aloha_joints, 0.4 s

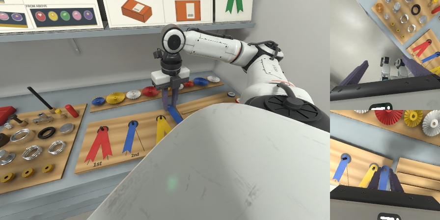R joints 82 84 -67 128 98 -102 71, 323 -354 74, 0 0 -100, -44 -90 0, 29. L joints 132 44 -99 103 -55 103 -102, 382 198 248, 0 0 -100, 30 -95 0, 128. Torso joints 284. Base. Head -52 46. Camera 120 -63 415, 43 -55 -72, -78 -62 0
[2.309, 0.772, -1.722, 1.801, -0.967, 1.804, -1.772, 1.00, 1.426, 1.460, -1.177, 2.237, 1.715, -1.779, 1.248, 0.23, 0.284, 0.000, 0.000, 0.000, -0.902, 0.801]

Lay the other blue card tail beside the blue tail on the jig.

[2.310, 0.772, -1.722, 1.799, -0.965, 1.805, -1.773, 1.00, 1.504, 1.107, -1.264, 2.143, 1.679, -1.795, 1.472, 0.19, 0.284, 0.000, 0.000, 0.000, -0.901, 0.800]
